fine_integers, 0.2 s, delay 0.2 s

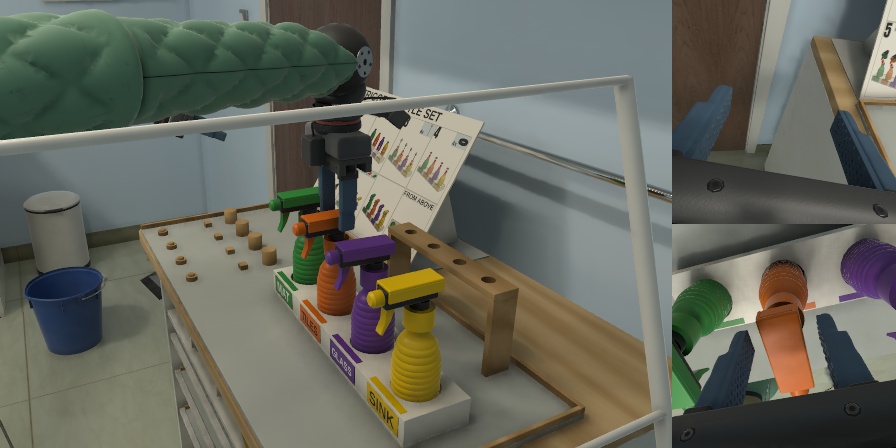R 847 -192 192, 0 -1 -100, 32 -95 0, 50. L 646 503 149, 91 10 -40, 12 -99 1, 78. Base. Camera 751 -969 498, 11 92 -38, 99 -12 0
84705,-19175,19236,30952,5074,-86,5028,64631,50302,14857,-25795,-1546,-16819,7825,0,0,0

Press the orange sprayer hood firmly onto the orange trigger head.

84705,-19240,19263,30986,5081,23,1464,64647,50300,14841,-25793,-1543,-16815,7825,-3,-3,1
